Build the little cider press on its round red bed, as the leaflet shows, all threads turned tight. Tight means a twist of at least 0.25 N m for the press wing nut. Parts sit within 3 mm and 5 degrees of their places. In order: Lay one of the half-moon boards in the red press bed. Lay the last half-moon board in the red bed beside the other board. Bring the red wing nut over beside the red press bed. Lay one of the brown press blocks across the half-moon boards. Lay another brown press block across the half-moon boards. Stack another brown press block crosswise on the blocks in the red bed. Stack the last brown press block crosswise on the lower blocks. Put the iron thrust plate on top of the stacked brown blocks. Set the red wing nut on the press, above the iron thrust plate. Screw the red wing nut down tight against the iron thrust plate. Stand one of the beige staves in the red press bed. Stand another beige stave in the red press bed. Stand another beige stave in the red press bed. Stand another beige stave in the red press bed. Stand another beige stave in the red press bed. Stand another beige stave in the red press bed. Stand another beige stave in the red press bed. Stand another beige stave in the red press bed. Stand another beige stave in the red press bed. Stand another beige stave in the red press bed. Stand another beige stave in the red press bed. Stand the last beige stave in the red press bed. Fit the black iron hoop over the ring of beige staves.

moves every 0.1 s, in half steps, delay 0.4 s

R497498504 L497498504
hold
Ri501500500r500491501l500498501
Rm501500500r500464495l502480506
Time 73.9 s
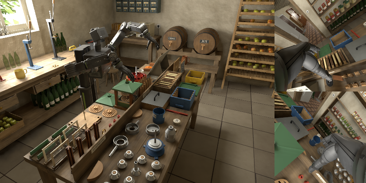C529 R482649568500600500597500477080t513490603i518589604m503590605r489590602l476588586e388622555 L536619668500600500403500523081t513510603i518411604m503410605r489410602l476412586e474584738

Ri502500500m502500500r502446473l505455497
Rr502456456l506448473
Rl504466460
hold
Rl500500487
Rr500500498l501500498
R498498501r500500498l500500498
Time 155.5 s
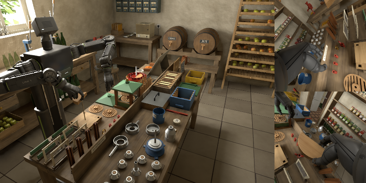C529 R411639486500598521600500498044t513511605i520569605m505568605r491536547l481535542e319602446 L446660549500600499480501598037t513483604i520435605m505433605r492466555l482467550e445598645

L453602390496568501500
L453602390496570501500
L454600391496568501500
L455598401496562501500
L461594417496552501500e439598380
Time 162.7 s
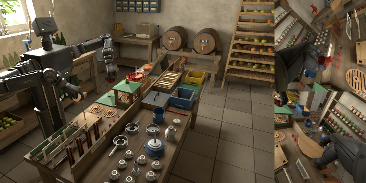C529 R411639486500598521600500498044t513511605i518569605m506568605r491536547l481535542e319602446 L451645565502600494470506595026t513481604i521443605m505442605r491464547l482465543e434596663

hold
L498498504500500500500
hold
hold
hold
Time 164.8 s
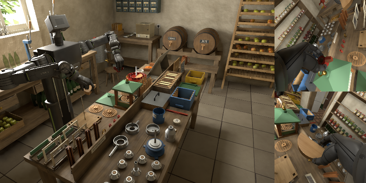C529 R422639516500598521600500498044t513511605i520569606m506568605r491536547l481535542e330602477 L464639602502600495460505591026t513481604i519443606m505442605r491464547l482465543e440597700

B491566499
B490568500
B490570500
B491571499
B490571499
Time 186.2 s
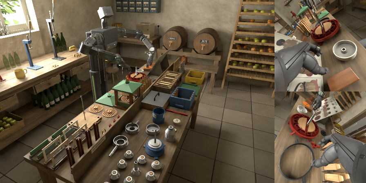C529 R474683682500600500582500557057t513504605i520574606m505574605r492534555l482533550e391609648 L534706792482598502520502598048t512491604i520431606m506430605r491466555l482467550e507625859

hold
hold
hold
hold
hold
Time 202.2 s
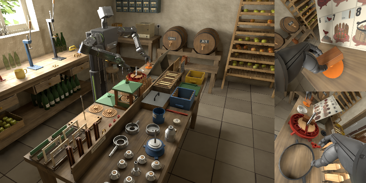C529 R474683682500600500582500557057t513504605i520574606m505574605r492534555l482533550e391609648 L535710832509598482410500457031t513484604i520441605m505441605r492465547l482465543e487618881

L423478394497596500500
L425478393497596500500r500499500
L425478393499596501500e537510472
L425478393500596500500
L425478393499598499500
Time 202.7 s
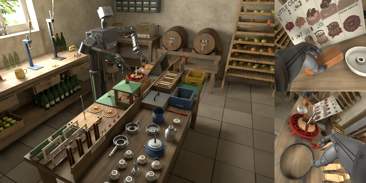C529 R474683682500600500582500557057t513504605i520574606m505574605r492534555l482533550e391609648 L521706811496598480402500519031t513484604i520441605m505441605r492465547l482465543e485617882

L425478393497596500500
L423478391499596501500
L423476391499596501500
L423476391500596500500
L423478394500596500500e593480359
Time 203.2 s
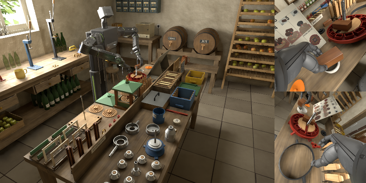C529 R474683682500600500582500557057t513504605i520574606m505574605r492534555l482533550e391609648 L506702791485598487432499573031t513484604i520441605m505441605r492464547l482465543e492619877

L423478394500596500500e584480346
L422478393500592500500e570486339
L421478388499584501500e557488330
L424480383499566501500e540494329
L430484375499546501500e522506334
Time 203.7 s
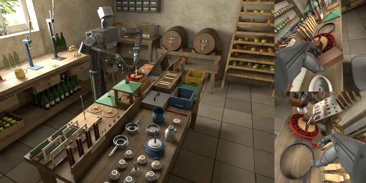C529 R474683682500600500582500557057t513504605i520574606m505574605r492534555l482533550e391609648 L491698770480598498489500599031t513484604i520441605m505441605r492464547l482465543e509618858

L447490367499526501500e508512345
L467494362
L497496360
L527496363
L559498374
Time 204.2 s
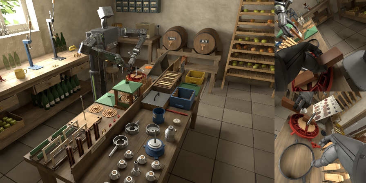C529 R474683681500600500582500557057t513504605i520574606m505574605r492534555l482533550e391609648 L478695748481598509540499591031t513484604i520441605m505441605r492464547l482465543e519617826

L583498392
L599500424e481536458
L602504464
L590510516
L572518559
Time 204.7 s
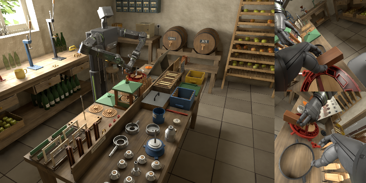C529 R474683681500600500582500557057t513504605i520574606m505574605r492534555l482533550e391609648 L477695722482598510546499589031t513484604i520441605m505441605r492464547l482465543e517622802

L549528577
L532534577
L516534556
L508528533e500510518
L502520517
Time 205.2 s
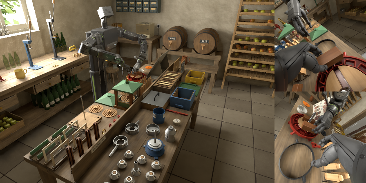C529 R474683681500600500582500557057t513504605i520574606m505574605r492534555l482533550e391609648 L495696715481598510545500589031t513484604i520441605m505441605r492464547l482465543e516628800

hold
hold
hold
hold
hold
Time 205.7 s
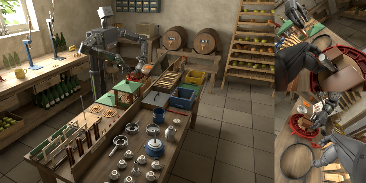C529 R474683681500600500582500557057t513504605i520574606m505574605r492534555l482533550e391609648 L499702725481598509545500589031t513484604i520441605m505441605r492464547l482465543e517630809

hold
L500498503i497514496
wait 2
L501498504499500501500
L501500504498500504500
L503504506497502506500
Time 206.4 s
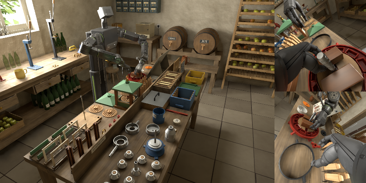C529 R474683681500600500582500557057t513504605i520574606m505574605r492534555l482533550e391609648 L499703725481598509545500589031t513484604i520441605m505441605r492464547l482465543e517630809

L504506507495502507500
L504508507495502507500
L504508504i500513497
L501508504498500504500
hold
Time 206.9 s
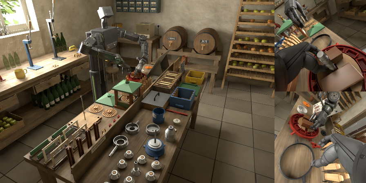C529 R474683681500600500582500557057t513504605i520574606m505574605r492534555l482533550e391609648 L499703726480598509545501589031t513484604i518440605m505441605r492464547l482465543e516631809

hold
hold
R501486504500504500500t500503500m500497500 Lt501482496i499510497m500508497
R504468507500512500500t500505500i500497499m500496500 Lt500494499i499503499m500503499
R508440512500524500500m500496500 Lt500501500i500499500m500499500
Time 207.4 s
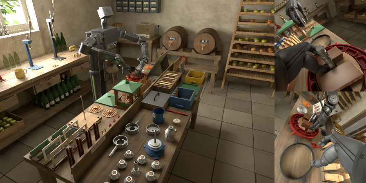C529 R474683681500600500582500557057t513504605i520574606m505574605r492534555l482533550e391609648 L500704726477597507546505589030t513484604i520440606m505441605r492464547l482465543e515634810

R509414516500536500500i500497500 Lt500501500i500499500m500499500
R513394520500544500500t500504500m500498500 L499492501t500502500i500498500m500498500
R514382522500550500500t500501500i500498500m500499500 L500482503t500502500i500498500m500498500
R514376522500552500500e500462503 L500464503t500505500i500494500m500495500r500500501l500500501
R516374521500554500500t500499500 L501446507499498499500t500502500i500496500m500497500r500502502l500502502
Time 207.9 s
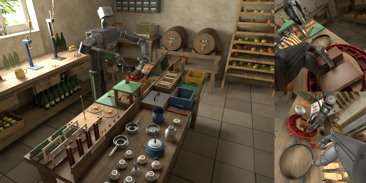C529 R474680682500600500585500553050t513508605i520572605m505571605r492534555l482533550e390608648 L500705726476597507546504589033t513485604i519439605m505440605r492464547l482465543e515634810

R514378522500552500500t500499500 L506430519499488496500t500504500i500494500m500494500r500502505l500502504
R513384520500550500500 L512418535499478496500r500500504l500501503
R510404518500540500500 L524408556499464493500r500500503e520414585
R508428515499530499500 L532400574499452490500r500500502l501500501e513400604
R504456510499518499500 L535396584498444489500l501500501
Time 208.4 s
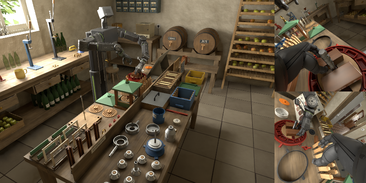C529 R477658685500600500597500524046t513510605i520569605m505569605r492534555l482533550e388602648 L500701726477597507545505589042t513489604i520434606m505435605r492465548l482466544e516632811

R501476507500510500500 L537392588498440489500r500500502l500500501
L537392588501438489500l500500501
L538392590502438487500r500500502l500500501
L538394590503438489500l500500501
L539394588505438487500l500500501
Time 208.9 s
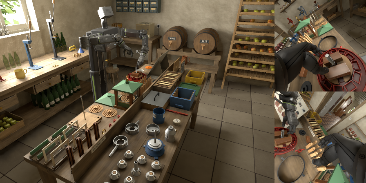C529 R480640688500600500600500498047t513509605i520569605m505569605r492534555l482533550e391595649 L505683736482598501523503597048t513491604i520430606m505431605r492466553l482467547e519616827

L539394588506438489500l500500501
L541396590506438489500e448464582
L541398587506438489500
L538404581509442489500l501500501
R499500501 L531420567509452492500
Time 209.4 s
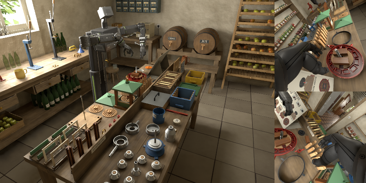C529 R480639688500600500600500496047t513509605i520569605m505569605r492534555l482533550e392595649 L513663753490599496483502598048t513491604i520430606m505431605r492466555l482467549e513601850

L522440551507464493500
L514462530506478497500
L508480517
hold
hold
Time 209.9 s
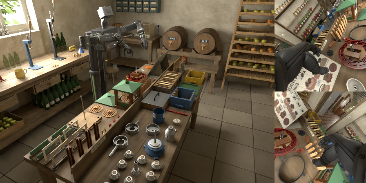C529 R480639688500600500600500497047t513509605i520569605m505569605r492534555l482533550e392595649 L521644769499600498447501584048t513491604i520430606m505431605r492466555l482467550e504596865

hold
hold
hold
hold
hold
